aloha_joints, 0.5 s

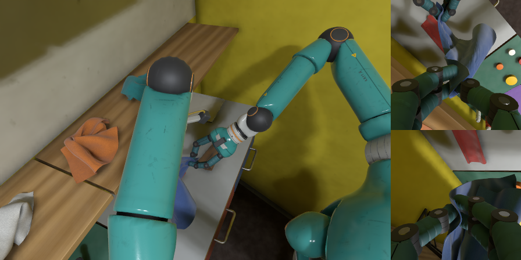R joints 118 72 -108 128 42 -31 -49, 498 -74 1079, 63 51 -58, -77 40 -49, 0, tips 0 -6 146, 12 5 148, -12 4 147. L joints 119 41 -65 78 -79 101 -157, 493 23 1230, 23 -7 -97, -70 68 -22, 0, tips 0 3 146, 12 -5 147, -12 -6 148. Torso joints 482. Base. Camera 236 279 1659, 40 -58 -71, -86 -50 -7
[2.069, 0.711, -1.133, 1.355, -1.384, 1.763, -2.748, 0.00, 0.000, 0.003, 0.146, 0.012, -0.005, 0.147, -0.012, -0.006, 0.148, 2.051, 1.259, -1.887, 2.240, 0.729, -0.533, -0.851, 0.00, 0.000, -0.006, 0.146, 0.012, 0.005, 0.148, -0.012, 0.004, 0.147, 0.482, 0.000, 0.000, 0.000]

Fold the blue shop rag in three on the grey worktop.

[2.038, 0.762, -1.134, 1.503, -1.411, 1.746, -2.790, 0.00, 0.000, -0.012, 0.138, 0.012, 0.007, 0.141, -0.012, 0.007, 0.141, 2.294, 1.215, -2.064, 2.238, 1.002, -0.564, -1.068, 0.00, 0.000, 0.010, 0.139, 0.012, -0.007, 0.141, -0.012, -0.009, 0.141, 0.482, 0.000, 0.000, 0.000]
